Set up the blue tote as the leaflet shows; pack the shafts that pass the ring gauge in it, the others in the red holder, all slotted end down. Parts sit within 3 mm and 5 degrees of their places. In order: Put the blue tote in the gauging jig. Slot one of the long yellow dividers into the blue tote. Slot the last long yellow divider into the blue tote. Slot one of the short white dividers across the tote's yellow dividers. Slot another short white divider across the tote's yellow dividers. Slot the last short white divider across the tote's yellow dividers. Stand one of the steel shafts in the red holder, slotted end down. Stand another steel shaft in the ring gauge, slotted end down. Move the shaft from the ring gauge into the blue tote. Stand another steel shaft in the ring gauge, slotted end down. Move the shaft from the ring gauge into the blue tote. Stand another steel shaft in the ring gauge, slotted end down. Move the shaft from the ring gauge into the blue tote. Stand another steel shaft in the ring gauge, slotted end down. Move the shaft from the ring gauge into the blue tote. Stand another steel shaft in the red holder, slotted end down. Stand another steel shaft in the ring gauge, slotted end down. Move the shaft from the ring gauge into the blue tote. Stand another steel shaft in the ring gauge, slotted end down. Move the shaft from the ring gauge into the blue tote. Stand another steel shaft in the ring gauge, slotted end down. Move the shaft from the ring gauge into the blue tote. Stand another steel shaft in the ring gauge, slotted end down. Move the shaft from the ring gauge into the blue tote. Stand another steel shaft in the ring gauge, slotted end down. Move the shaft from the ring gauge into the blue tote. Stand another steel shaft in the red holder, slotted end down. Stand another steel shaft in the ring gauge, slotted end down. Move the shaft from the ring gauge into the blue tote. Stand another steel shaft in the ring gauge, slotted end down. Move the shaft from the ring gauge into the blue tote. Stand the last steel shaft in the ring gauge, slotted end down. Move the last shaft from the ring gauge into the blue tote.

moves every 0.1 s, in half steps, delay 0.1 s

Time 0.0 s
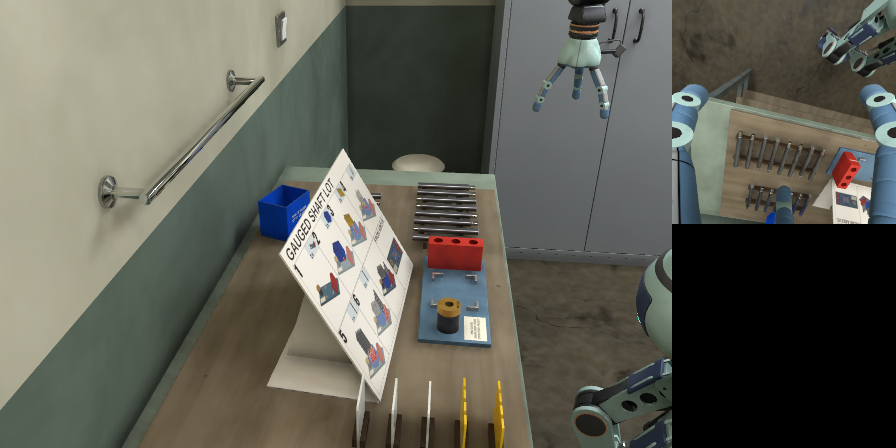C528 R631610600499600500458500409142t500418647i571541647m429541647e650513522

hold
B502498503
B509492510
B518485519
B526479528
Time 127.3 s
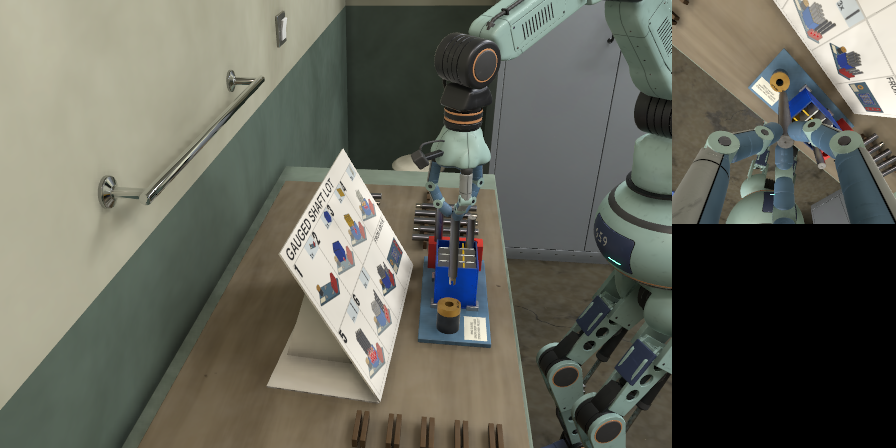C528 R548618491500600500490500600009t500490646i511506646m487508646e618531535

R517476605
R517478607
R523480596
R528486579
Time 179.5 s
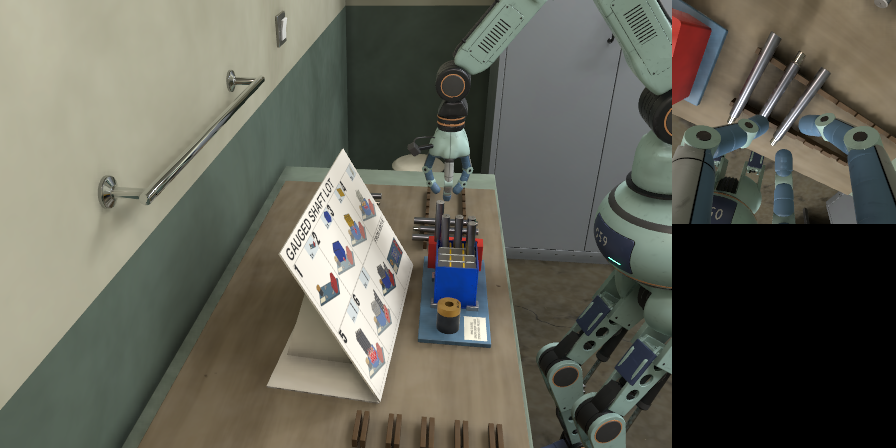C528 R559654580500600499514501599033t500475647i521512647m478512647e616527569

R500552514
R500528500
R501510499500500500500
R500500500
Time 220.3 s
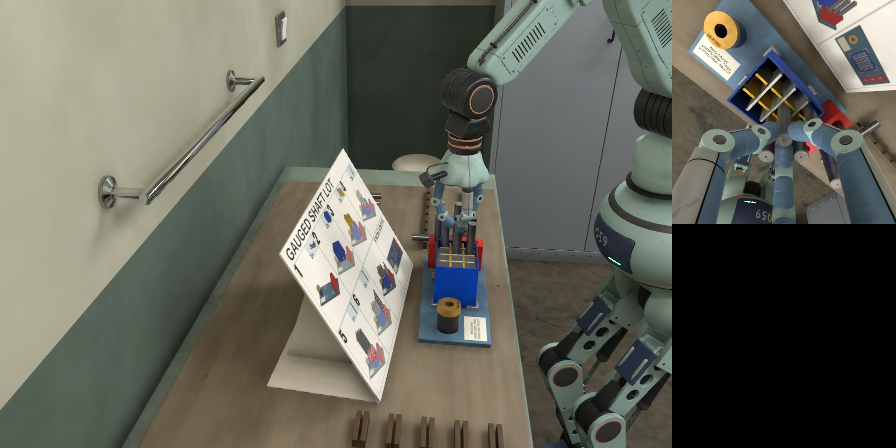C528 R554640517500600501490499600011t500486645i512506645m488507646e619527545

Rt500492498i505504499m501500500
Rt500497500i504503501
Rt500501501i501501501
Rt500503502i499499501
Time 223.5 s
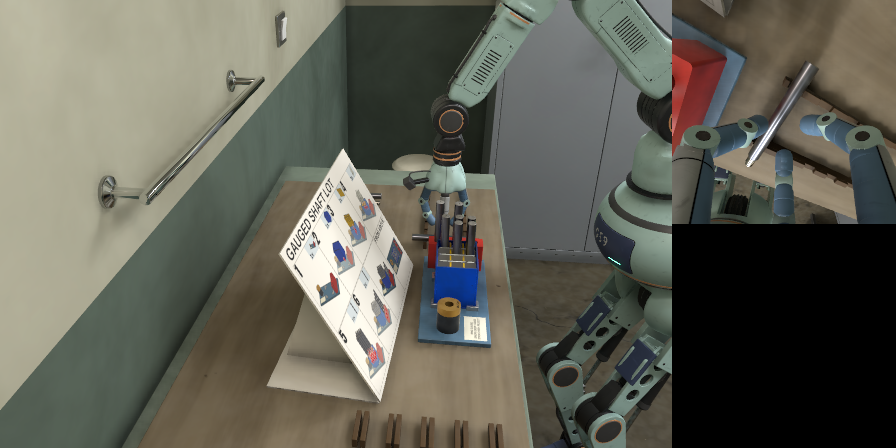C528 R556668566500600500516500599035t500475647i522513646m478513647e607534563

R500538500
R500524500
hold
hold
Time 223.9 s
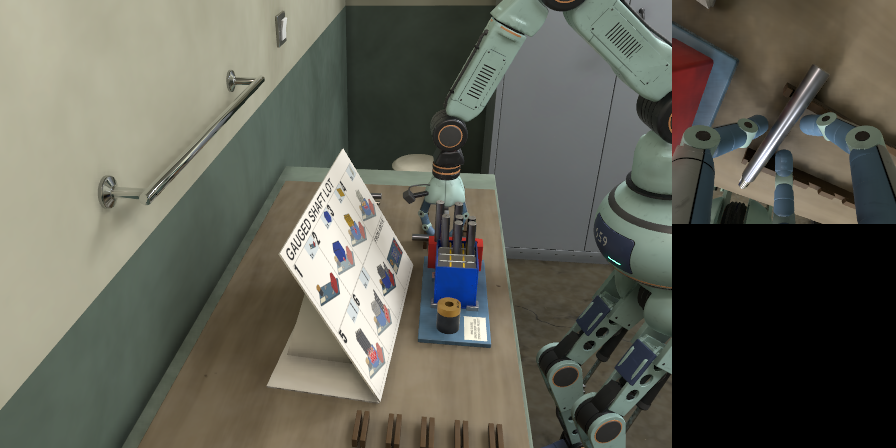C528 R556674566500600500516500599035t500475647i522513646m478513647e603538563

hold
Rt500506500i496498500m505497500
R497498500
Rt500506500i496498500m505497500
Rt500501500i496498500m505497500
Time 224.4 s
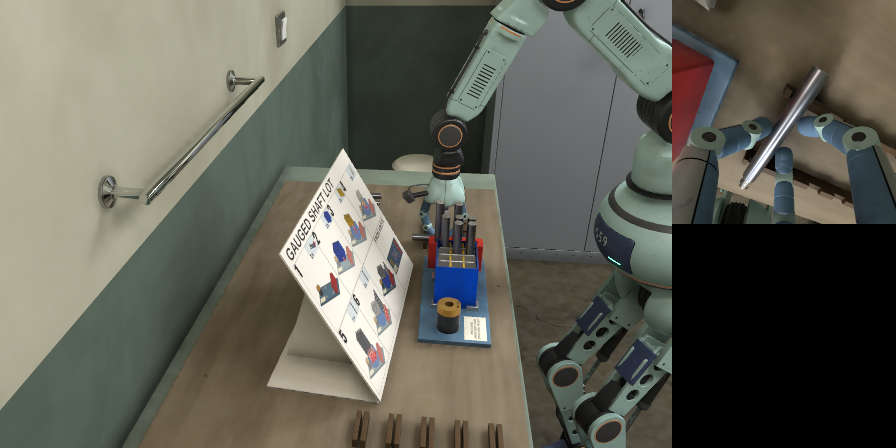C528 R555674566500600500516500599026t500479647i519511646m482511647e603538563

Ri496498500m505497499
Ri496497500m500499499
Ri496497500
Rt500500499i496497500
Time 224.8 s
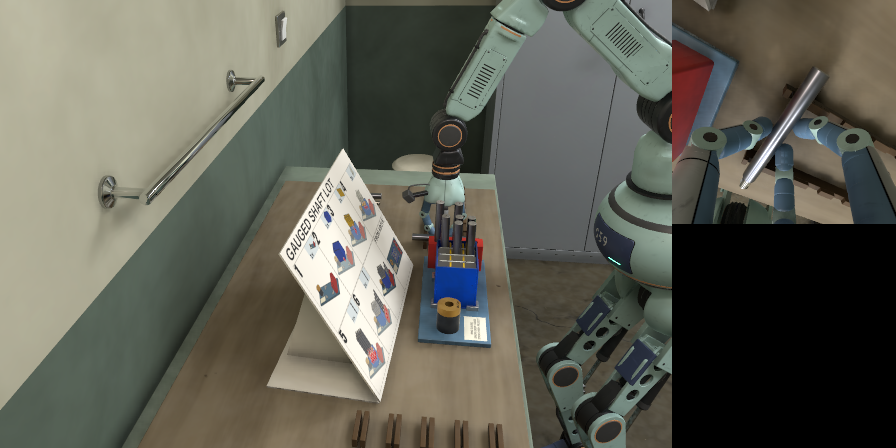C528 R555674566500600500516500599022t500479647i515509647m485509647e603538563

Ri495497500
Ri495497499
Ri495496500
Ri495496499m500501500
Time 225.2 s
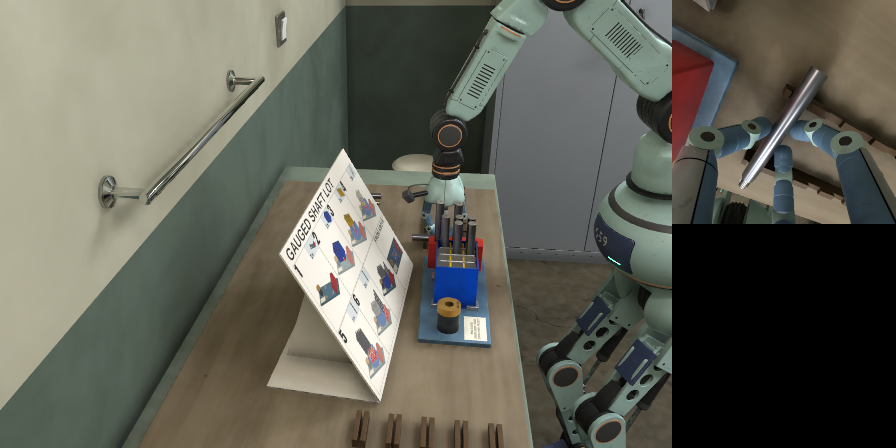C528 R555674566500600500516500599021t500478647i512508647m483509646e603538563

Ri495496499
Ri497497498
Rt500511496i488491492m511493495
Rt500520491i478485483m522487487
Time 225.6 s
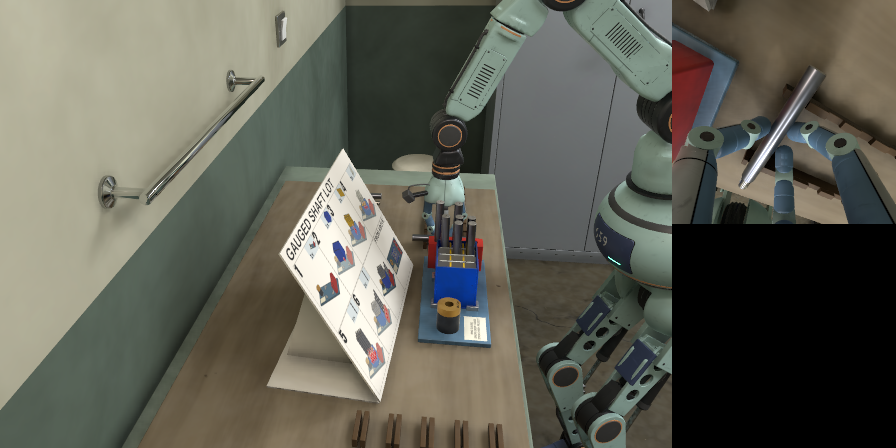C528 R555674566500600500516500599019t500478647i509507647m483510646e603538563

Rt500526486i473482476m527484480
R500500500t500524487i476483478m521487484
Rt500524487i476482479
hold
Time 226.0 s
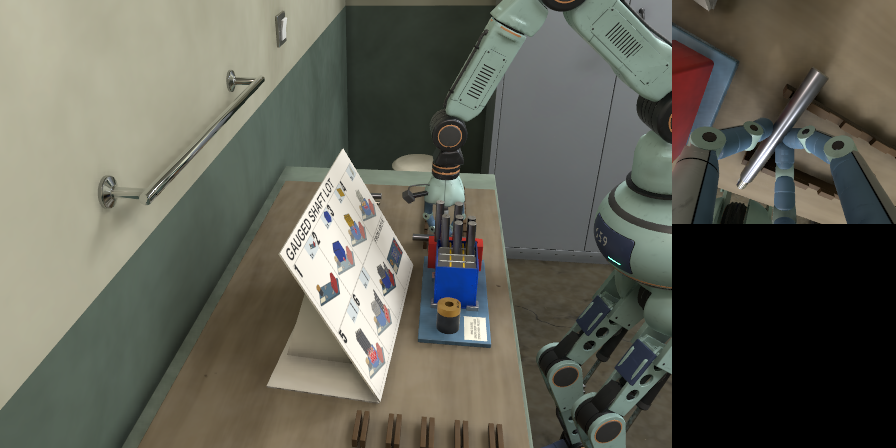C528 R555674566500600500516500599007t500480646i503506644m492505642e603538563

hold
R500496500
R500474500
R501446499500500503500
R501414493499502513500
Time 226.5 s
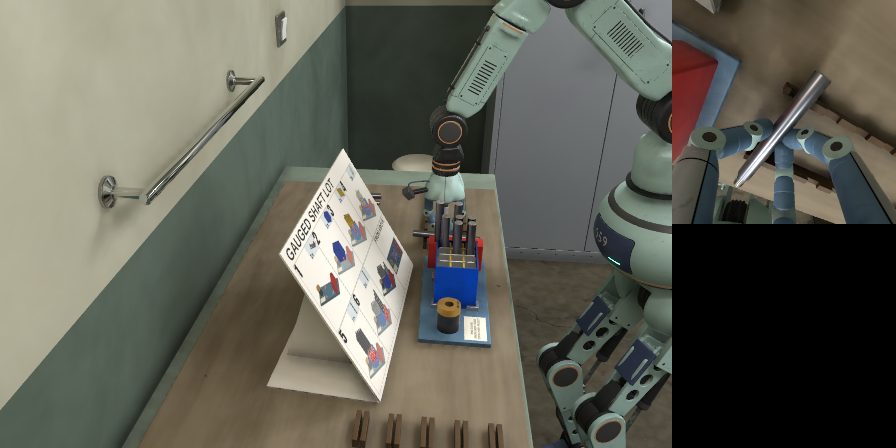C528 R555670566500600500516500599007t500480646i502506644m492505642e604537563

R504392484497502525500
R504382470496502538500
R504384459493502547500
R501390448492502551500
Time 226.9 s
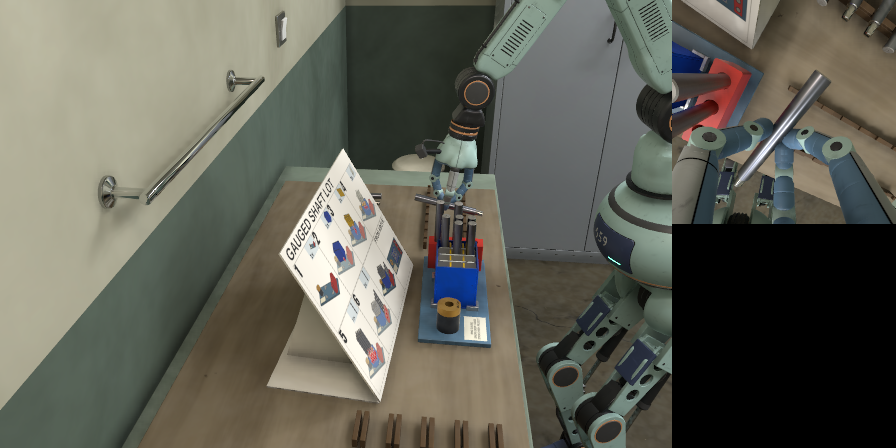C528 R555647561477597498517506598007t500480646i502506644m492505642e623522562

R498400436490500552500
R494414421489498551500
R490428411489496548500
R486444398489496545500
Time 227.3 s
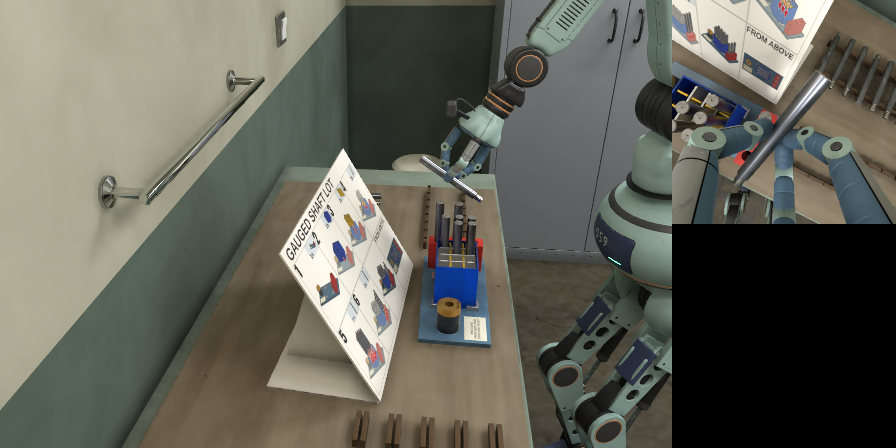C528 R554626546442581491511519598007t500480646i502506644m492505642e647512560

R483460384490496544500
R484480377496496544500
R486498376499500544500
R488518384506504542500
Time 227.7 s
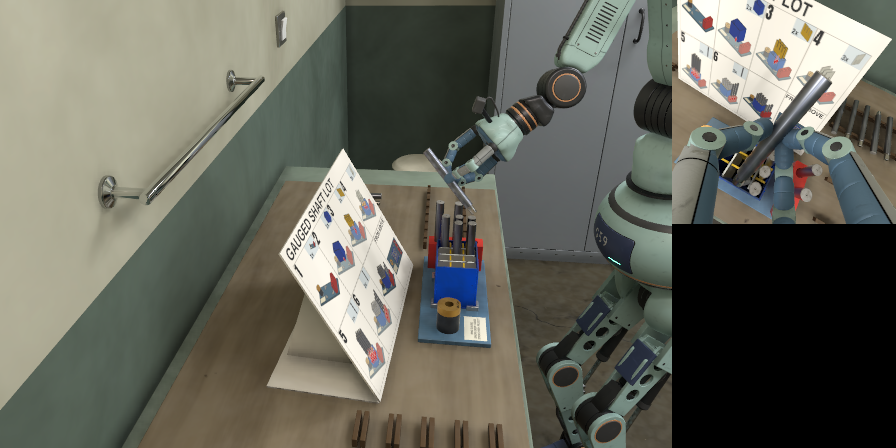C528 R549619521419557487502525597008t500480646i502506644m491505642e647512557

R491534395513508544500
R494546404520514545500
R498556411524518547500
R501570422528522548500
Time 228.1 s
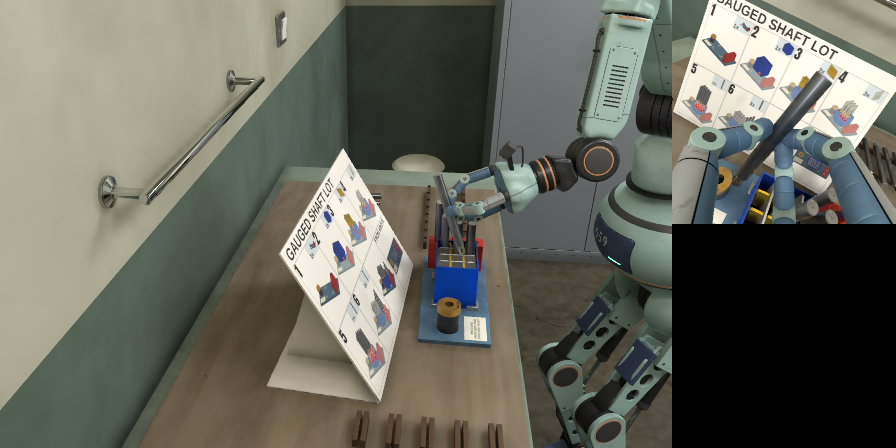C528 R547626500404529500504515599008t500480646i501506644m491505642e630525533

R501580436527522547500
R503574460520516531500
R503560483510508516500
R503534497
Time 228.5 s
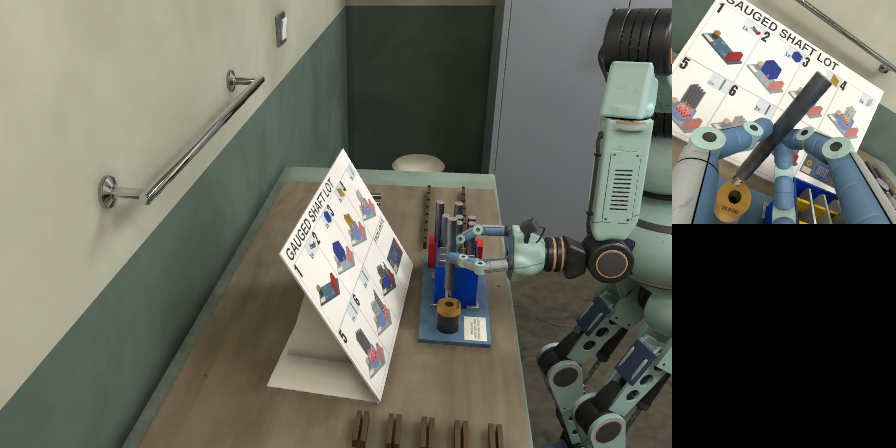C528 R548641489401501516516500599008t500480646i501506644m491505642e619554503

hold
R500500500
hold
R499500501501500499500
R499500501510500496500
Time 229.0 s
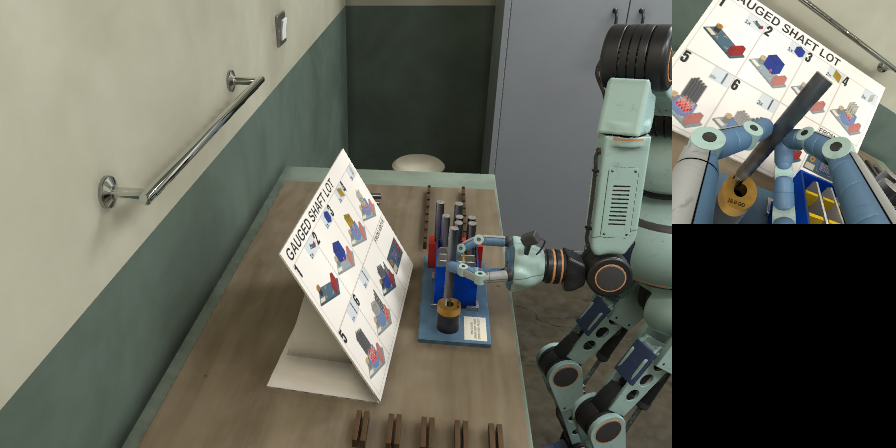C528 R548644489401500516516500599008t500480646i501506644m491505642e618560500

R500498500517500491500t500524487i479481479
R500500500513500493500
R500502500506500497500
R500508500
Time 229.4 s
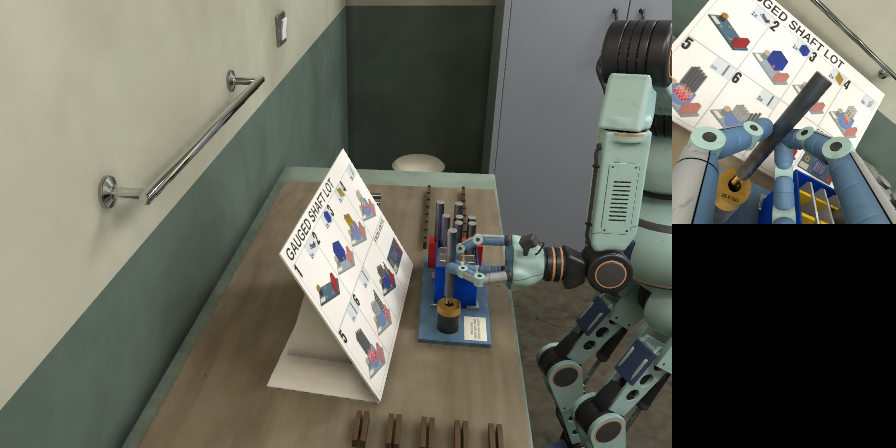C528 R548644489401503516516491598007t500480646i501506644m491505642e618558501

R500512500
R500510500
hold
hold
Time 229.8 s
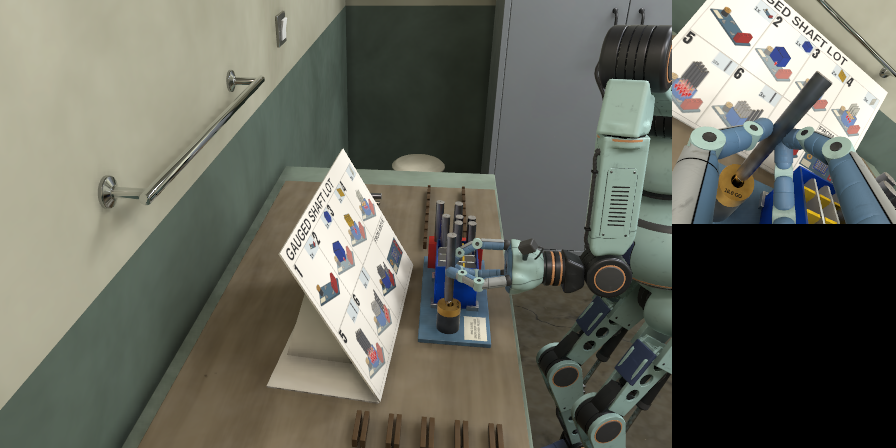C528 R548646489401503516516490598007t500480646i501506644m491505642e617560500

hold
R501506501500500506500
R504514501500500511500
R503514500501502510500
R503512500501502507500
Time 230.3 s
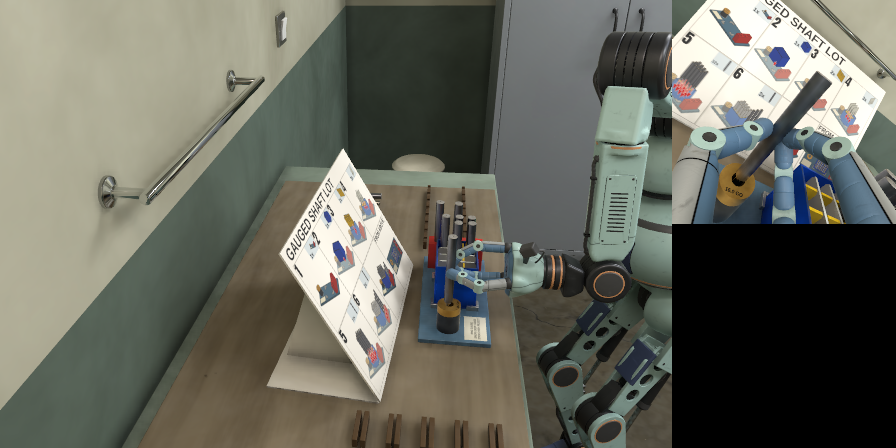C528 R548648489401499516516491598007t500480646i501506644m491505642e616564499

R506510500501500510500
R510508499501500513500
R511508497503500511500
R510508499501500510500
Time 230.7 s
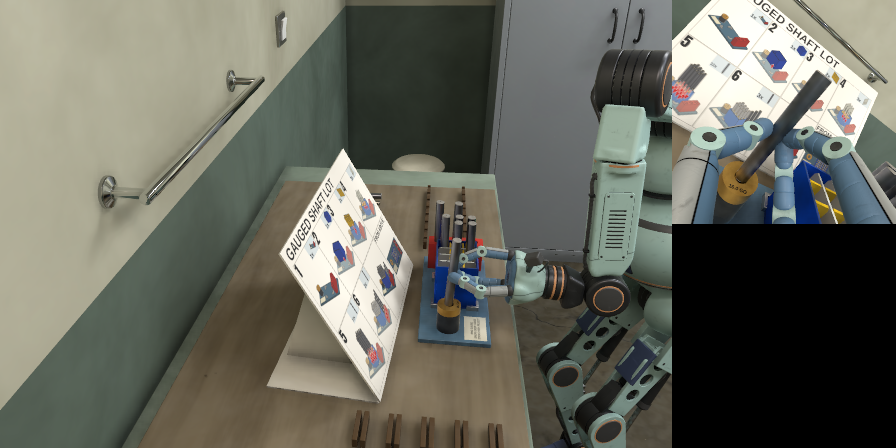C528 R549649489402491517518491598007t500480646i502505644m492505642e616570496

R507508499501500507500
R503508500
R499504501500500497500
R496502501499500490500
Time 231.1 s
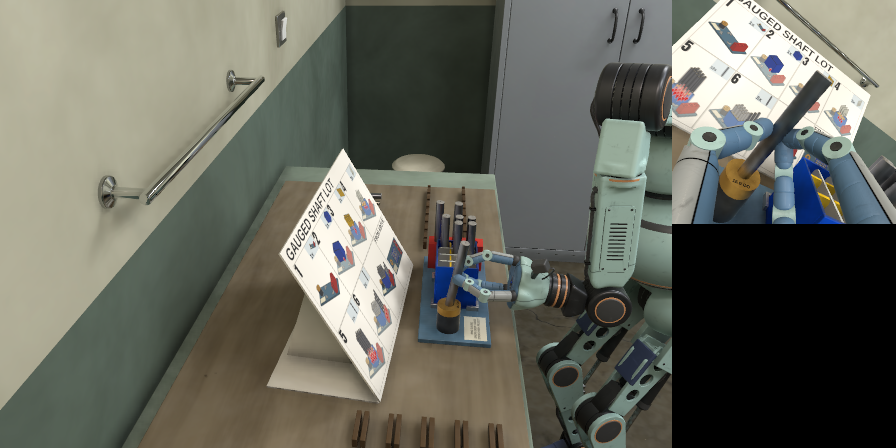C528 R551650488403486517519491598007t500480646i502506644m492505642e616574494

R492500503497500483500
R489500503497500480500
R489500503497500483500
R492498503499498487500
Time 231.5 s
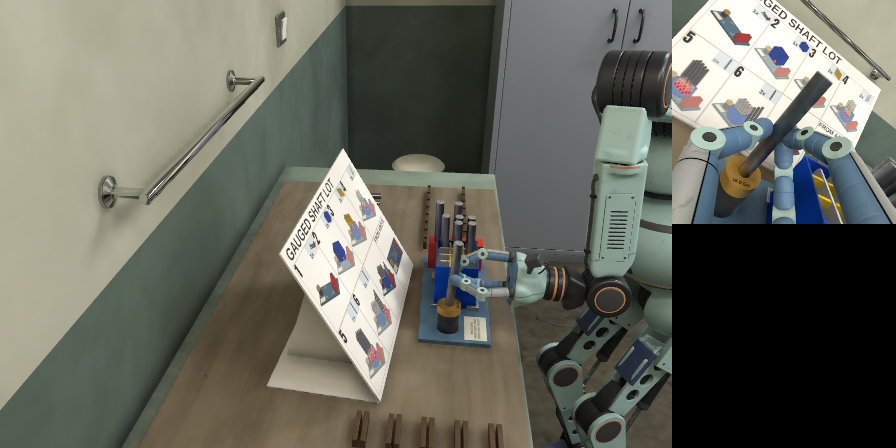C528 R549650489402496517517491598007t500480646i501505644m491505642e616568497

R496496501500498492500
hold
hold
hold
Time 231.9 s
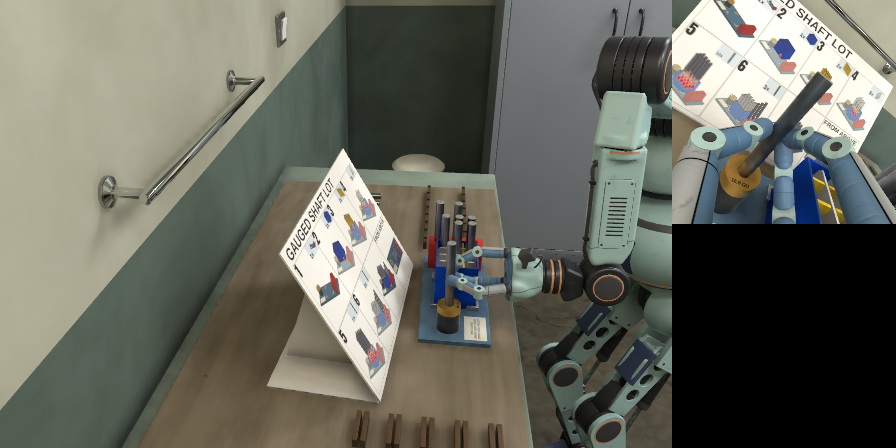C528 R548650489401503516516491598007t500480646i501505644m491505642e616564499

R500506500
R500516500
R500524500
R500528500
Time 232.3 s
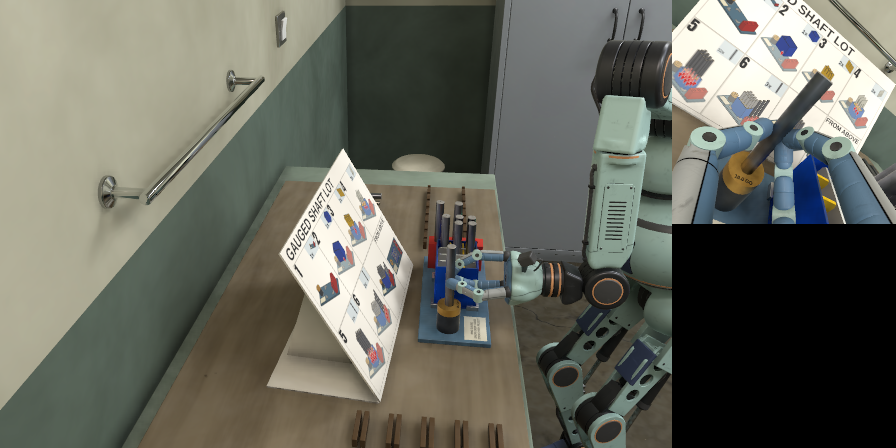C528 R548653489401503516516490598007t500480646i501505644m491505642e616566498

R499524501
R499518501
R500510500
hold
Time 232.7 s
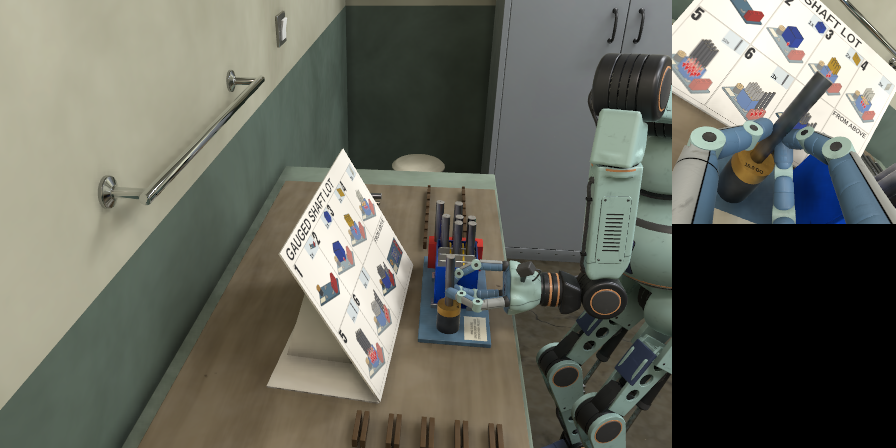C528 R548657489401502516516491598007t500480646i501505644m491505642e615570497

Ri480480480
hold
Rt500519490i483486485m516491489
Rt500507497i494494496m506497497
R499498501t500499500i501500500m499500500
Rt500497500i503501500m498502500
Rt500496500i504502500m496503500
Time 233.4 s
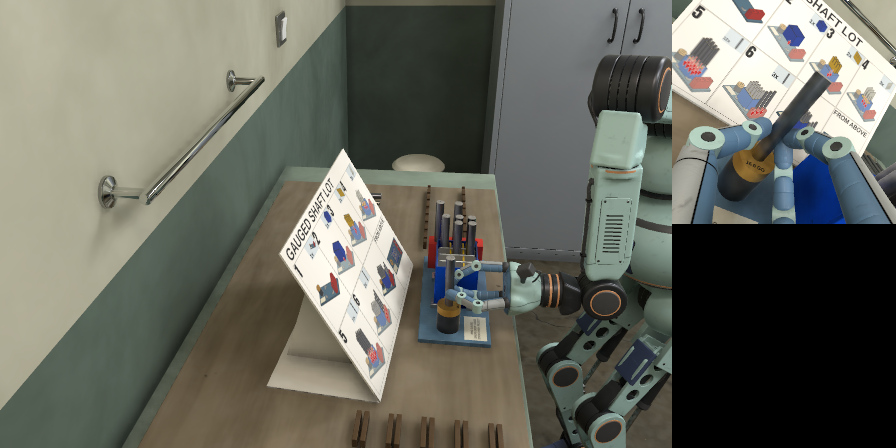C528 R548658489401503516516490598010t500478647i502506645m490505643e615571496

R499498499t500490500i520509501m490506502
R499494499499500499500t500490500i524510501m489507503
R501480501494498494500t500496500i518507501m490506503
R503468503490492487500t500503500i508502501
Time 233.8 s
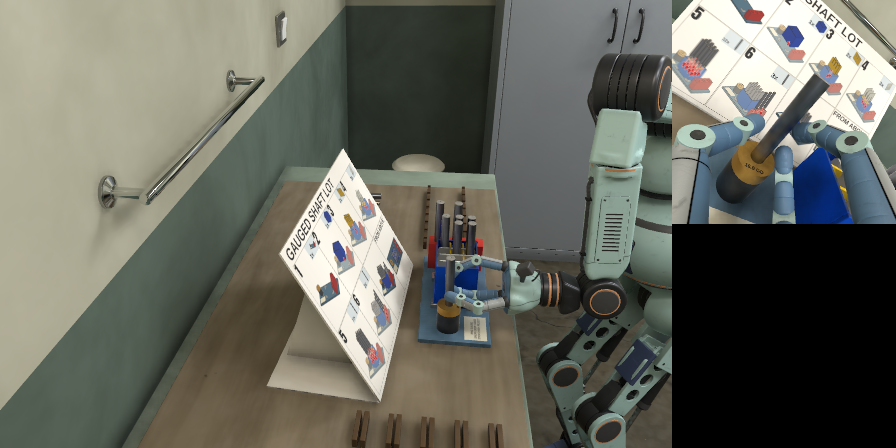C528 R548657489401503516516491598032t500469647i517512646m482510644e615570497

R503468500483486472500i501499501
R503478500474482458500m498501501
R504484501470480451500
R503488503469480449500
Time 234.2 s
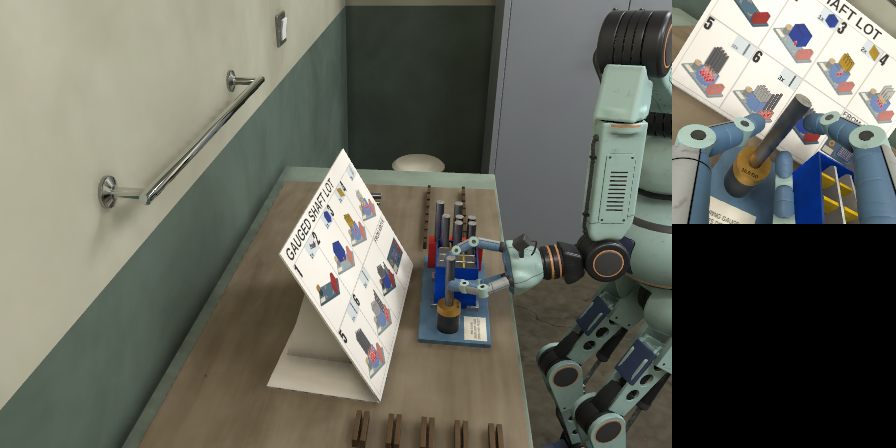C528 R548651488403524505506502600039t500472647i525514647m477513646e617552506

R499488501469482446500
R494486500469484446500
R492482500474486446500
R492478500479484448500
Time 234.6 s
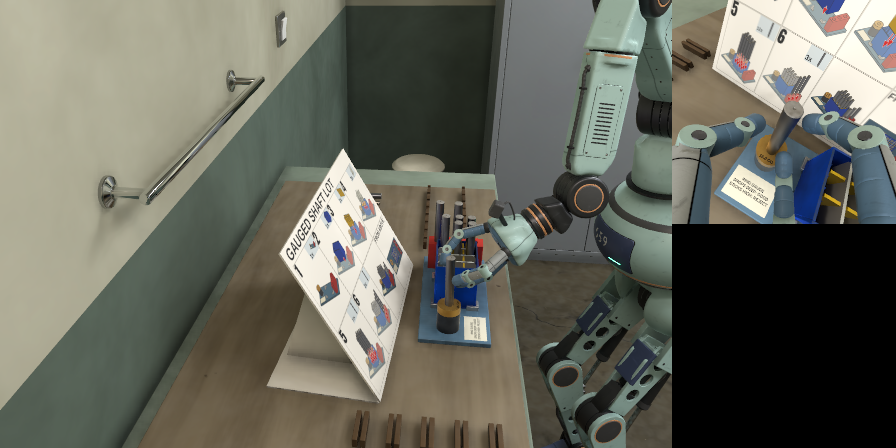C528 R549650488419557483497525597040t500472647i524514647m476514647e621534525

R489476497486484449500
R486476497494484452500
R486476497501482453500
R487476499508482455500
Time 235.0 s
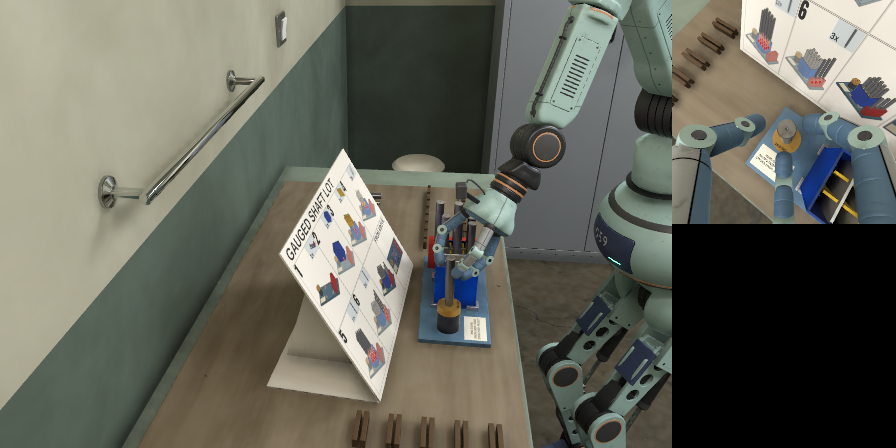C528 R548645487448579469498536593040t500472647i524514647m476514647e623527538

R487476496520482458500
R489480494528482460500
R492484494535484462500
R494488494538488467500
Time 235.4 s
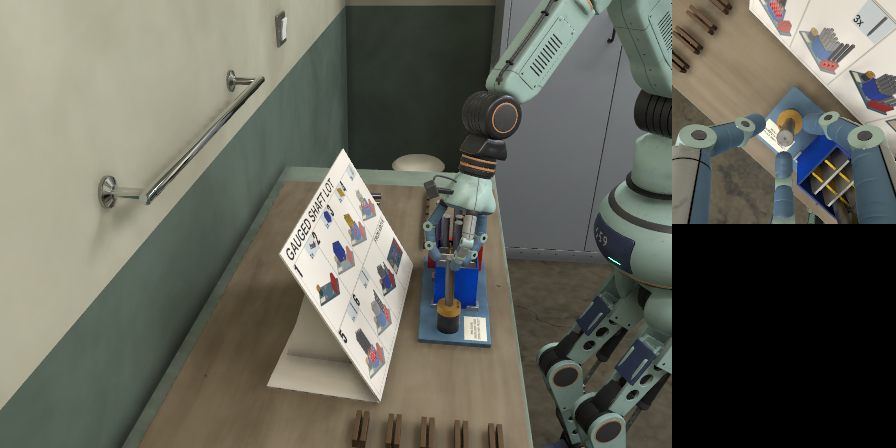C528 R546641487479595475495524597040t500472647i524514647m476514647e619529538

R497494497532492476500
R500502497524494484500
R500506497514498491500
hold
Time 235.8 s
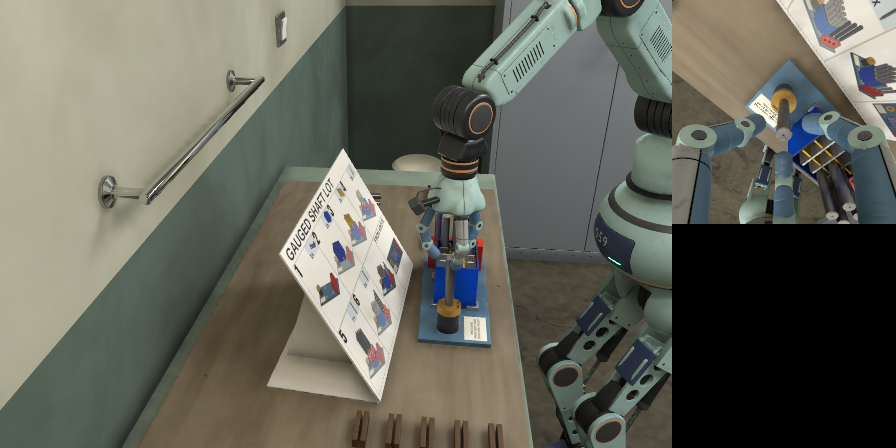C528 R546639487499600498491502600040t500472647i524514647m476514647e612538531

hold
hold
R500502500t500505500i495497500m505497500
R499504499
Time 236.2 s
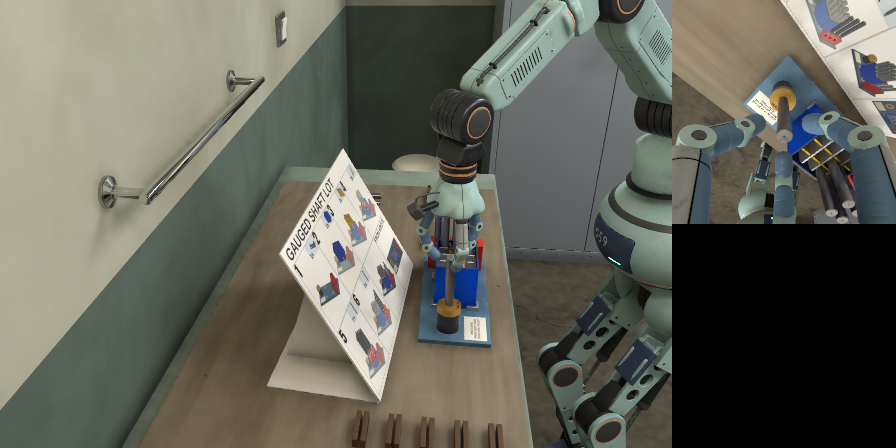C528 R546640487500600500491500600039t500472647i524514647m476514647e611539530

Rt500505500
Rt500505500i495497500m505497500
Rt500505500i495497500m505497500
Rt500505500i495497500m505497500
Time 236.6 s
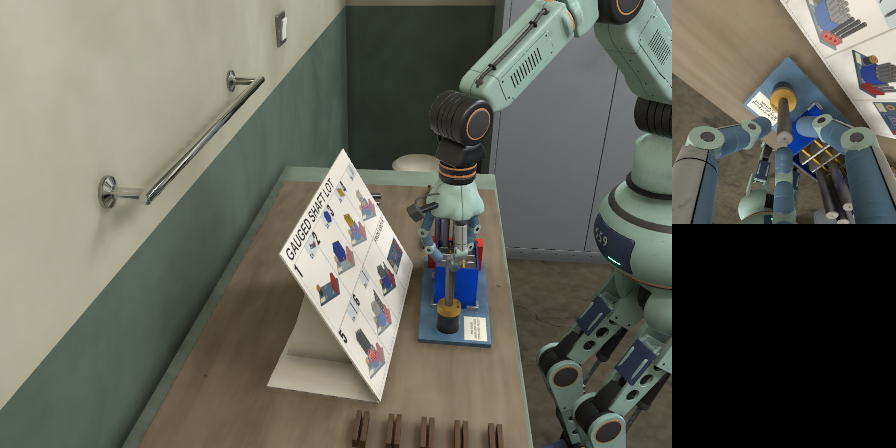C528 R546640487500600500491500600026t500479647i518510647m482510647e611539530

Rt500505500i495497500m505497500
Rt500505500i495497500m505497500
Rt500505500i495497500m505497500
Rt500505500i497498500m503498500
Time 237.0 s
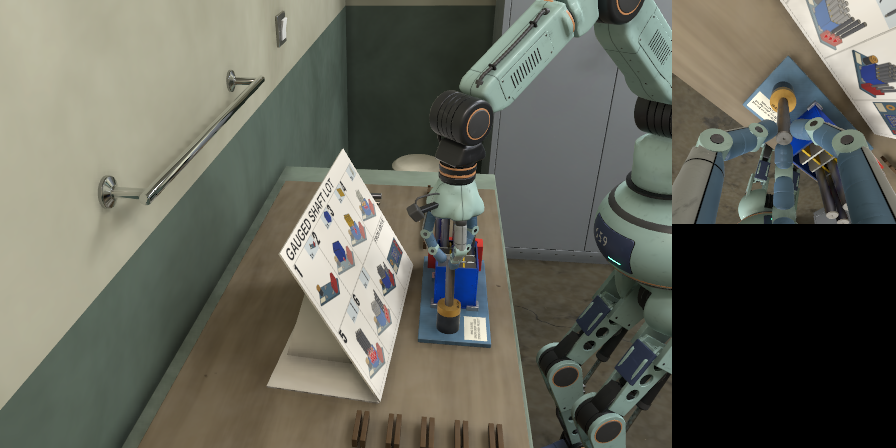C528 R546640487500600500491500600014t500485647i513507647m487507647e611539530

Rt500504498i493496497m506497497
Rt500512493i483491489m517491489
Rt500519488i475486481m525486481
Rt500520487i473485479m527485479
Rt500520488i474485480m526485480
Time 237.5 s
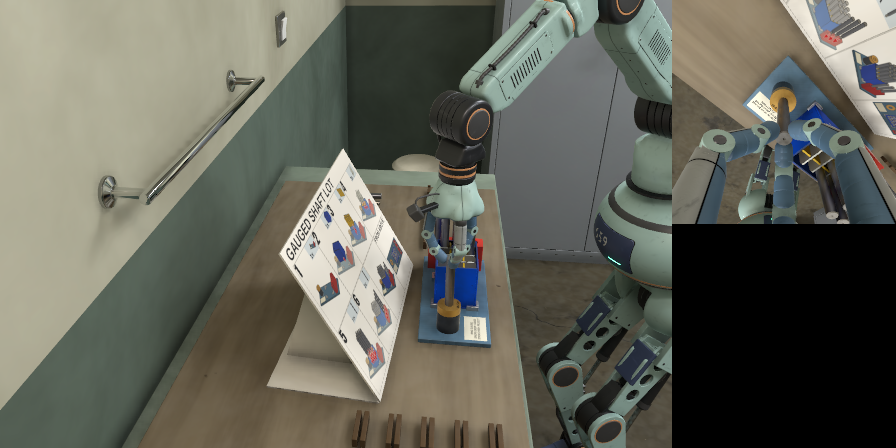C528 R546641487500600500491500600010t500487646i511506647m489506647e611539530

Rm526485481
R501498499t500519489
R504498499i474486481
R503494500
R500490500
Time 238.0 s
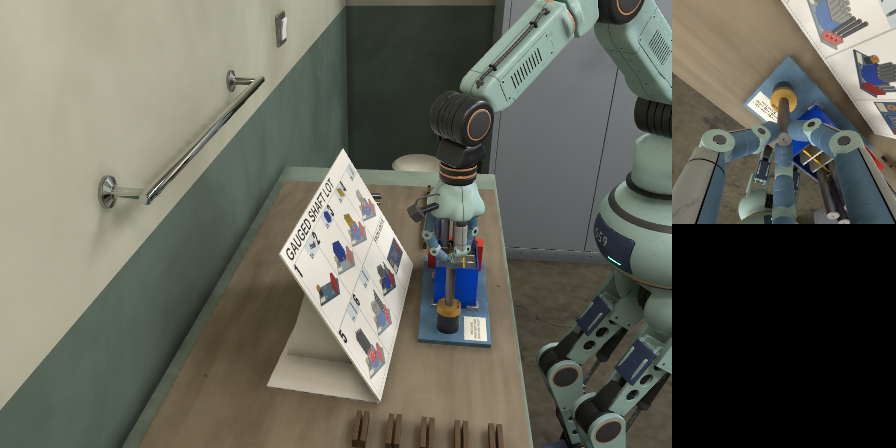C528 R546641487500600500491500600009t500487646i511506646m489506646e611539530

R500482500
R501476499
R501470499
R500472500
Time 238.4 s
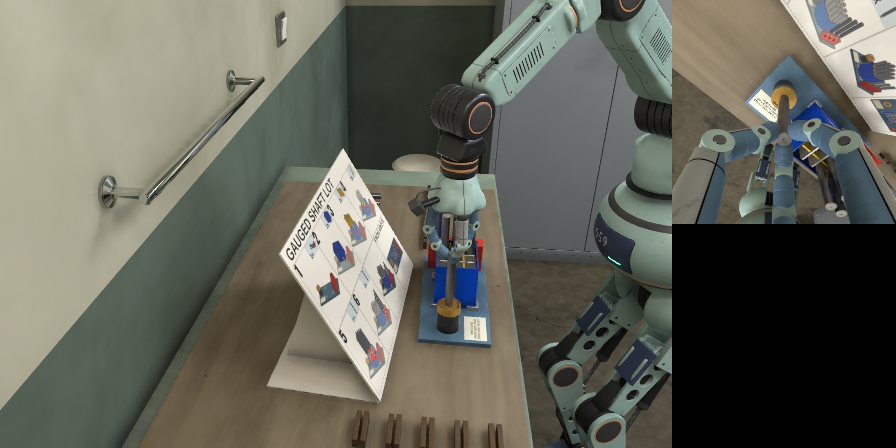C528 R547637486500600500491500600009t500487646i511506646m489506646e612538530

R500472500
R500470500
R500458500
R500444503
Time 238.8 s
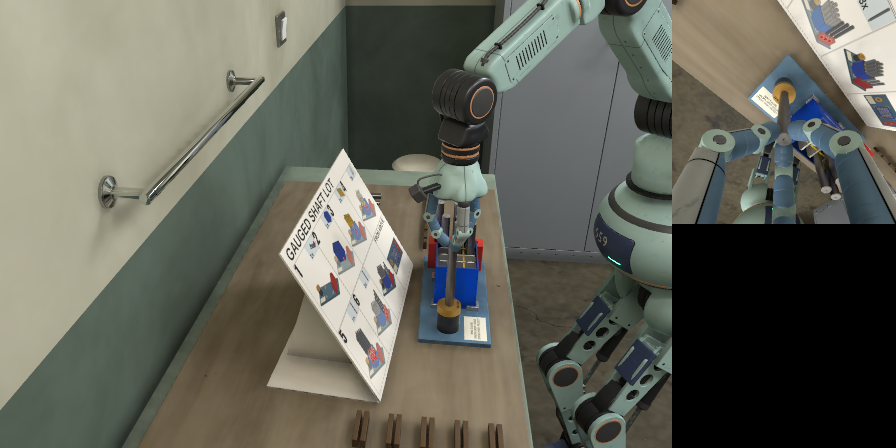C528 R547631486500600500491500600009t500487646i511506646m489506646e614536531

R500436520
R499434541
R495450576
R492468602
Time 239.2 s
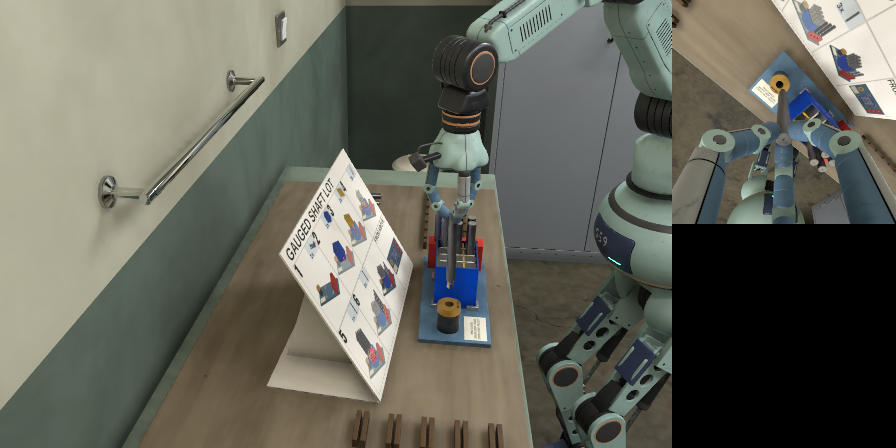C528 R547618491500600500491500600009t500487646i511506646m489506646e618531535

R497474610
R509476599
R516490569
R516510538
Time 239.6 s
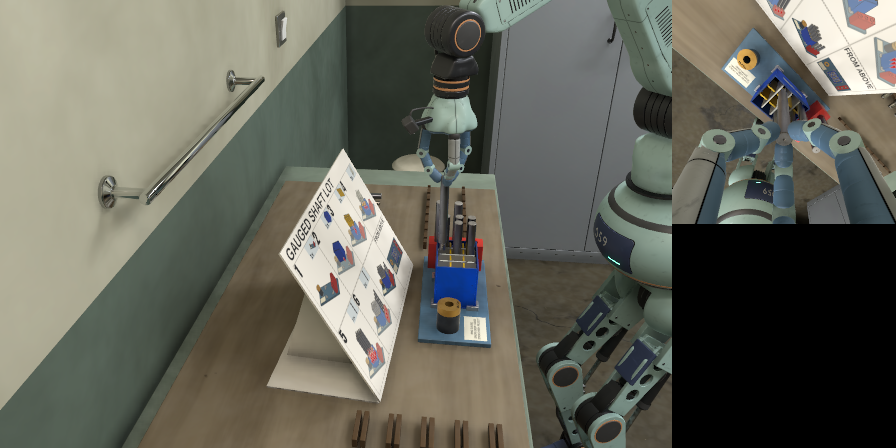C528 R546612513500600499491501600009t500487646i511506646m489506646e623524546

R509520517
R501516504
R500508500
hold
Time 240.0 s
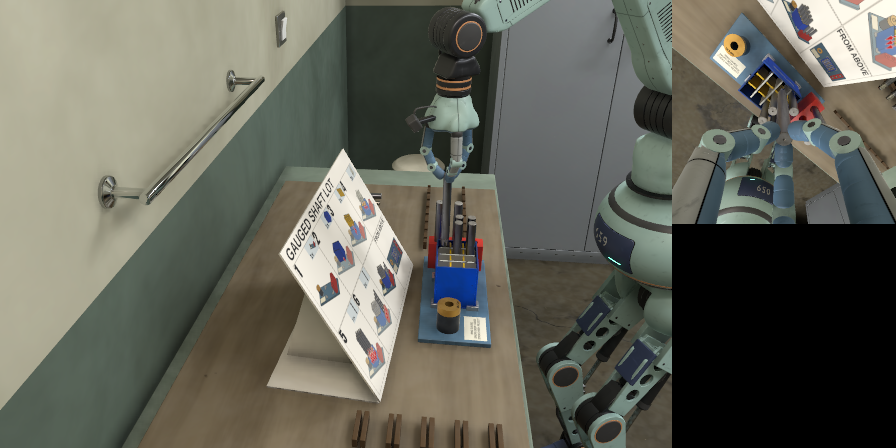C528 R548615518500600500491500600009t500487646i511506646m489506646e625523548

hold
hold
R500510497503500500500
R501526496506500503500
